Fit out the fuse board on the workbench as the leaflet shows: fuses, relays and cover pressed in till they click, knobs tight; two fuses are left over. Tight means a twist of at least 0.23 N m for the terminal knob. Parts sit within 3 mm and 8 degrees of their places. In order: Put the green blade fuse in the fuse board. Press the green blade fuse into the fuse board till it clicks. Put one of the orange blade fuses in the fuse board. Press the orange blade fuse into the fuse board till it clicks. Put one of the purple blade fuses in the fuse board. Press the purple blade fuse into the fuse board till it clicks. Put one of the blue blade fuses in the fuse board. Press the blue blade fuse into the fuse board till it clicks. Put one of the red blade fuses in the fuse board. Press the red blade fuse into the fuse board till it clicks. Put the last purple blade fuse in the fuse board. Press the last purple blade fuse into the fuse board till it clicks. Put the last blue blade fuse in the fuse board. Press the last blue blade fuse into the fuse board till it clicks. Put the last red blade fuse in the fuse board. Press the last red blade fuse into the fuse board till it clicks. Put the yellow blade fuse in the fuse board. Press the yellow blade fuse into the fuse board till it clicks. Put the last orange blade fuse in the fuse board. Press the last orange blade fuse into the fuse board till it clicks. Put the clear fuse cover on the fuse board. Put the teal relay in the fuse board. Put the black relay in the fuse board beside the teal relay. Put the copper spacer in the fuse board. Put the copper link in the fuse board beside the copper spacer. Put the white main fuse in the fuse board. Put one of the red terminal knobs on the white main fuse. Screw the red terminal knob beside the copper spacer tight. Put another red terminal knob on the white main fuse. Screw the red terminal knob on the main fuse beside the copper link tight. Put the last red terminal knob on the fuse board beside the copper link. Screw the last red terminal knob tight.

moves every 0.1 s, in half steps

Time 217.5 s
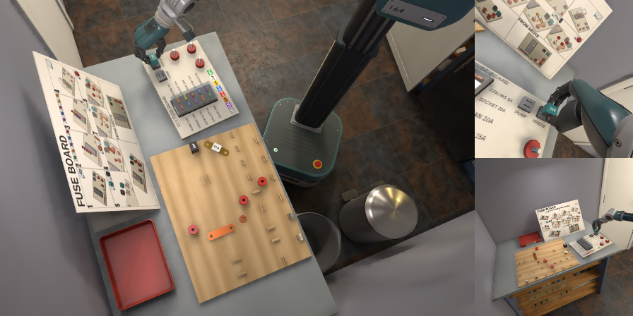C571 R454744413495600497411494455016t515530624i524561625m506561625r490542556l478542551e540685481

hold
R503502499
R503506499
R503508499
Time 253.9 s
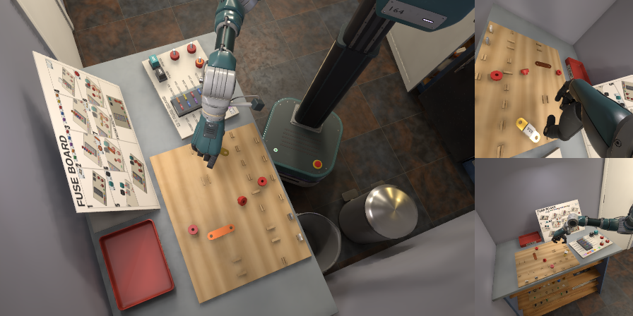C571 R504735330500600500482500402019t517523607i517571607m506543574r490540566l479539559e519697438

R522496391498472499500
R524496392498470499500
R524496392498470499500
R524496392498470499500
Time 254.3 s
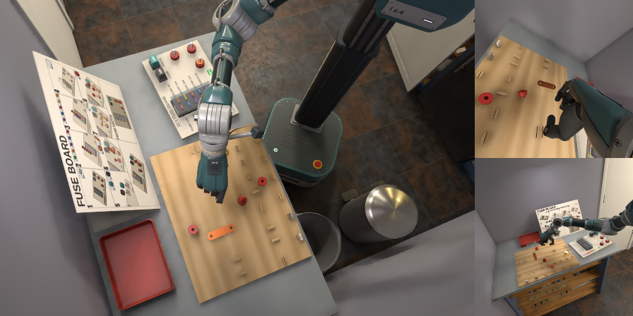C571 R507734308500600500503500400019t517523607i517571607m506543574r490540566l479539559e518697414

R524496392497470501500
R524506396497470501500
R522520403498472499500
R518540423498474499500
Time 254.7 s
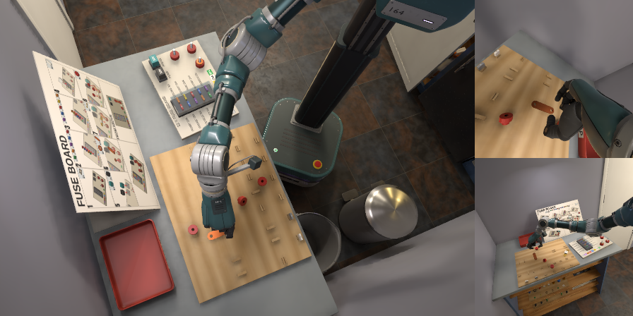C571 R511738286501600500524500403019t517523607i517571607m506543574r490540566l479539559e522694390

R514560455497476501500
R509568484499480502500
R505560498499484502500
R504546500498488499500
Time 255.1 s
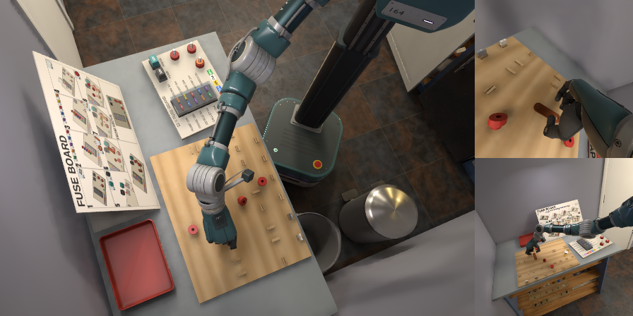C571 R512751282500600500537500407019t517523607i517571607m506543574r490540566l479539559e527692380

R503536502
R504520500500498500500
R503506502
R503500502499500502500
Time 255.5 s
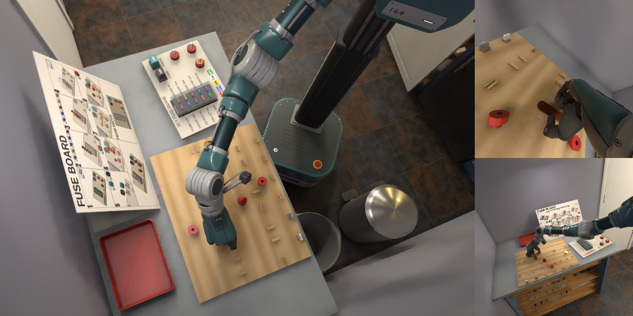C571 R512755282501600500539500408019t517523607i517571607m506543574r490540566l479539559e529692378

hold
hold
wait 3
R504496505
hold
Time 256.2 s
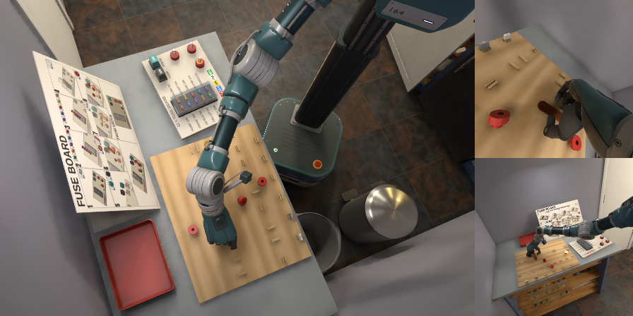C571 R512755282500600500539500408019t517523607i517571607m506543574r490540566l479539559e529693378

hold
R503498504
hold
R503500504
R502508501
R502520501
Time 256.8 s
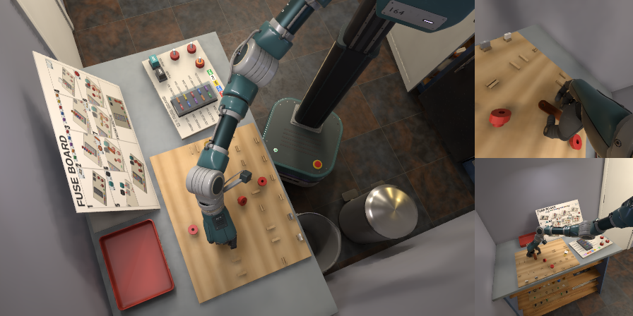C571 R512756283500600500539500408019t517523607i517571607m506543574r490540566l479539559e529693378

R502522501
R502518501
R502508501
R502502501
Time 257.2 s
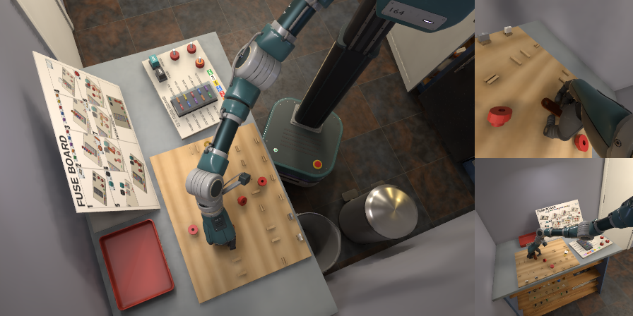C571 R512760282500600500539500408019t517523607i517570607m506543574r490540566l479539559e531693377

hold
hold
Rt500505500i500496501
hold
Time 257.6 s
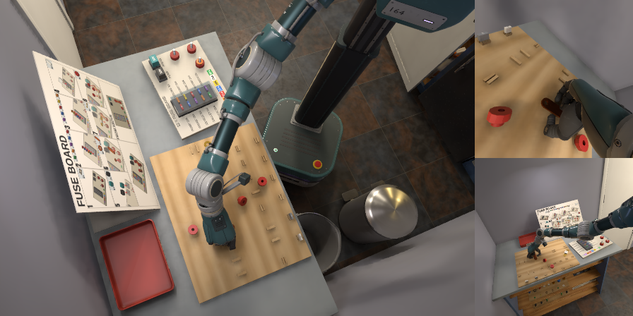C571 R512760282500600500539500408016t517525607i517569607m506543574r490540566l479539559e531692376

Ri500496501
R503500504t500502500i500495500
Rt500502500
Ri501495500
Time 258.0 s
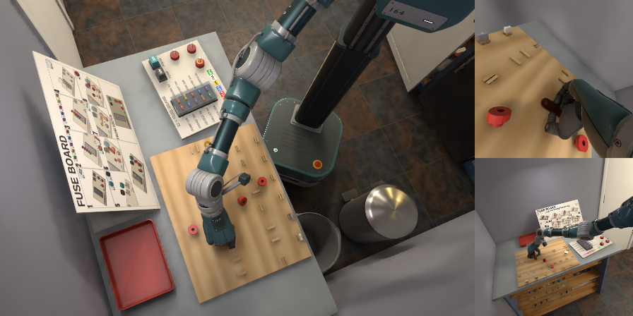C571 R512760282500600500539500408010t517529607i518564608m506543574r490540566l479539559e531692376

Rt500503499i500495500
Rt500503500i500500501
Rt500500499i500499499
Rt501502498i501496498m500500499r500500499l500500499
R503496502m500500497r500500497l500500498
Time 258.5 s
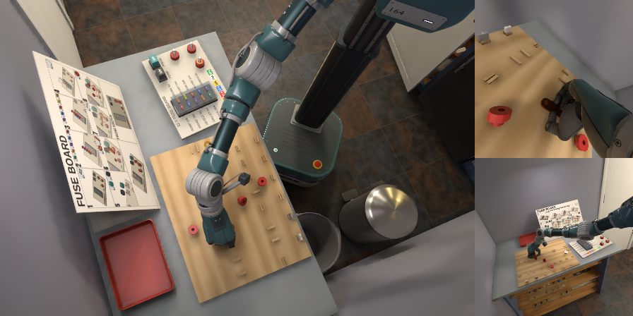C571 R512760282500600500538500408008t517530606i518563607m506543573r490540565l479539559e531692376

R503484502l501500497
R503468502t500503499i501495499m500500497r500500497
R503448504t500504499i501494498m500500497r500500497l501501498
R502430505t500505498i501493497m500500497l500501498
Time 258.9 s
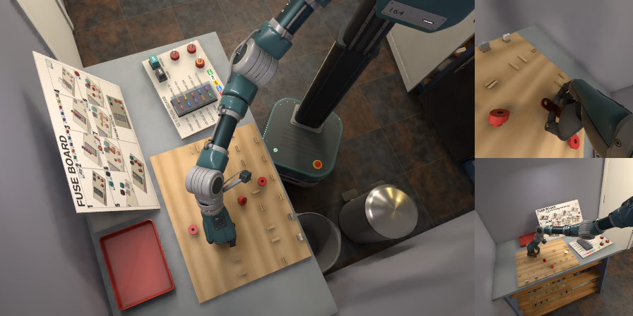C571 R512752282500600500539500408008t518530607i518562608m506543569r490540561l479540556e529693379

R501412510t500507497i501492497m500500497r500501497l500501498
R497412526500498500500
R488428558t500508496i501491496m500500497r500501498l500501498
R482454586
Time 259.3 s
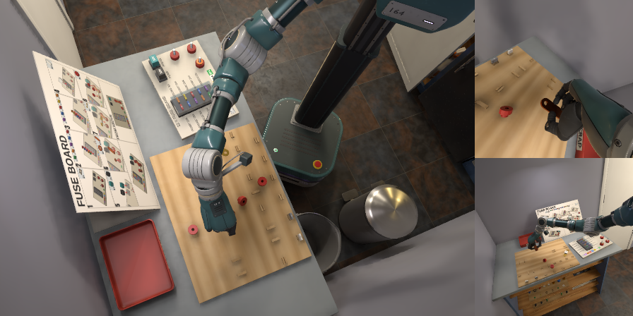C571 R510736290500600499540500408008t518530607i518562608m506543565r490541559l478541553e522692387

R479480603500498500500t500509496m500501498r500501498l500501498
R478496609
R480502610503498499500
R479502607503496499500m500501499r500501499l500500499
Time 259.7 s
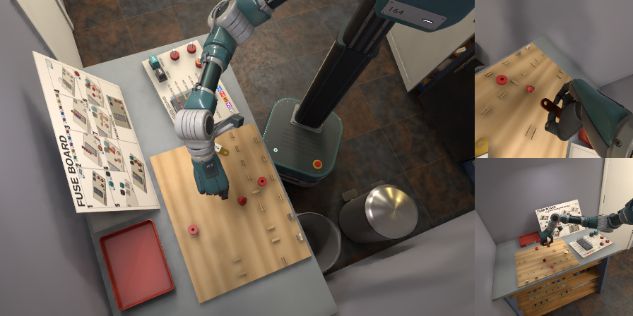C571 R505734313499600500541500409009t518530607i518562608m506544564r490542557l478541552e515693409

R479502607
R478502609501498498500
R477502611
R475502610501498498500e495474598
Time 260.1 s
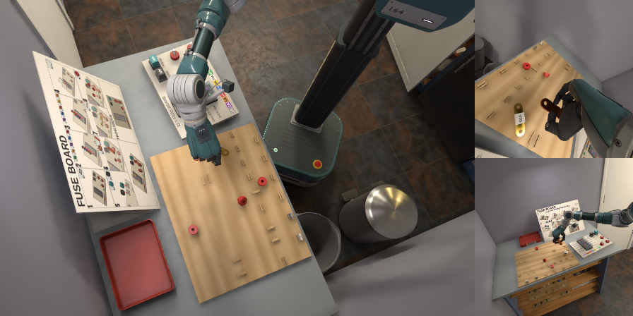C571 R499735336499600500542500409009t518530607i518562608m506545563r490542557l478541551e511689431

R476500608e503474593
R478500609500498500500
R478500609500498500500
R478502609
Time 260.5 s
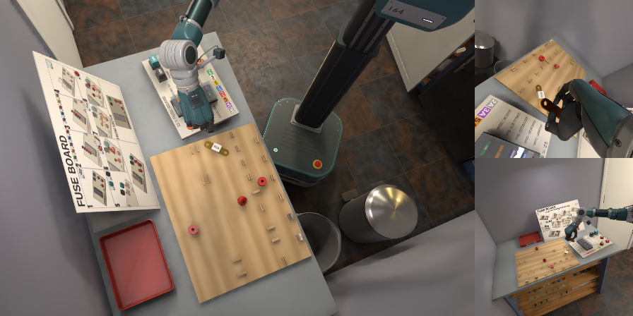C571 R494734358499600499544499410009t518530607i518562608m506545563r490542557l478541551e513683451

R479502607503498499500
R479500607503496499500
R476500608
R478502609
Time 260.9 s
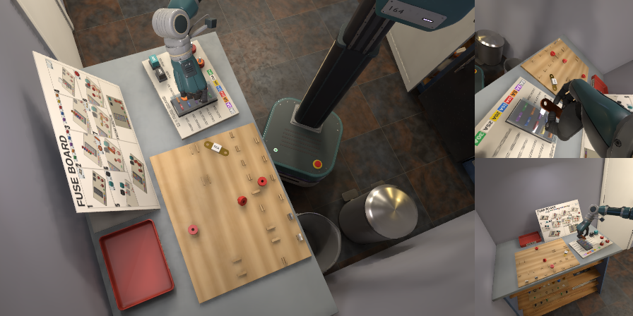C571 R489734381499600499546500411009t518530607i518562608m506545563r490542557l478541551e520681466

R478502609500498500500
R478502609
R476502608503498499500
R477502606503498499500
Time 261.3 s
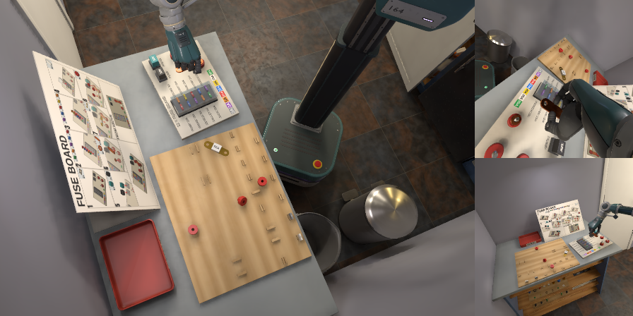C571 R483734404498600499547500412009t518530607i518562608m506545563r490542557l478541551e529680477

R478502605
R481508599501498498500
R483514587
R487524564
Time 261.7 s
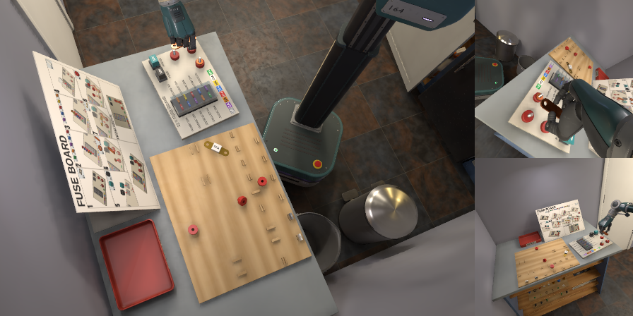C571 R479736424499600499548500412009t518530607i518562608m506545563r490542557l478541551e535679482

R494536540502498501500
R497540517
R501534503
R502522497
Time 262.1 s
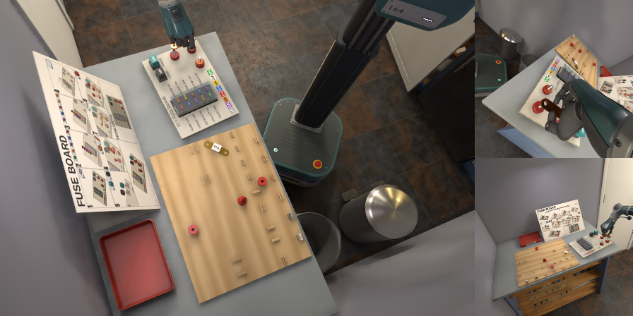C571 R478744427498600499549500413009t518530607i518562608m506545563r490542557l478541551e536681482

hold
R503502499
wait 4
R500498496
hold
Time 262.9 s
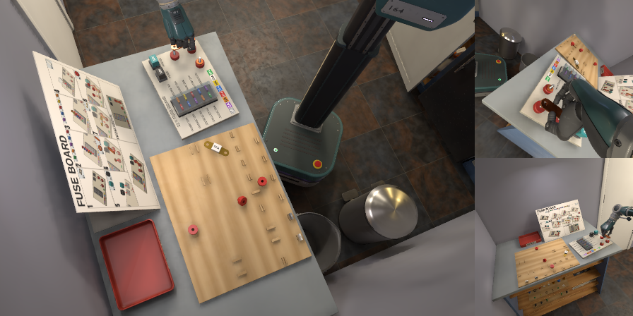C571 R478745427498600500549501413009t518530607i518562608m506545563r490542557l478541551e536681481

hold
hold
R500500491500494500500t499508496i502491495m500500499r499501499
R501502487500490500500
